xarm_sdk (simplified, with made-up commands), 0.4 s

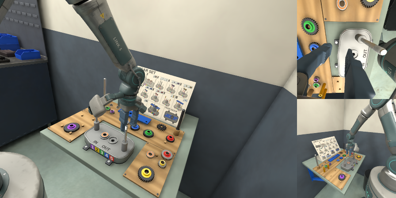R 373 -304 96, -2 3 -100, -79 61 4, 41. Base. Camera -104 -390 503, 89 0 -45, 8 -98 16
arm.set_servo_cartesian([373.4, -304.3, 95.6, 178.0, 0.3, -127.8])
arm.set_gripper_position(390)
base.move(0.0, 0.0, 0.0)

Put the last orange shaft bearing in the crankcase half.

arm.set_servo_cartesian([337.9, -399.2, 70.9, 175.3, -0.2, -111.1])
base.move(-0.1, 0.0, 0.0)
